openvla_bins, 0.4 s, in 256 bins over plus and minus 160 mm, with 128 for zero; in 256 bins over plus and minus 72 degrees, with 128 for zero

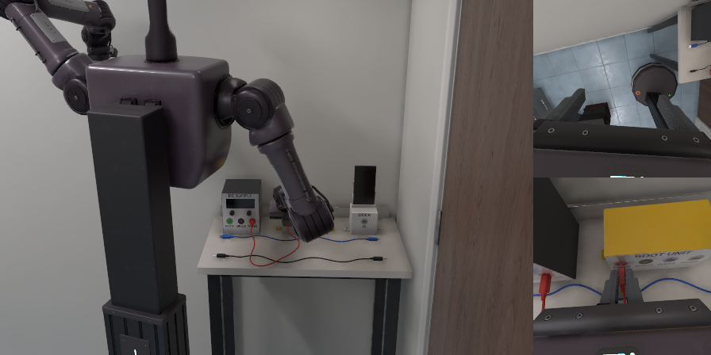R 70 146 1920, 5 47 88, 100 0 -6, 10. L -507 -232 1820, 2 93 36, 93 11 -34, 110. Base. Camera 874, -1 -94 -35

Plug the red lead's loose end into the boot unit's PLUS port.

128 128 130 128 128 128 0 128 128 128 128 128 128 255 128 128 128
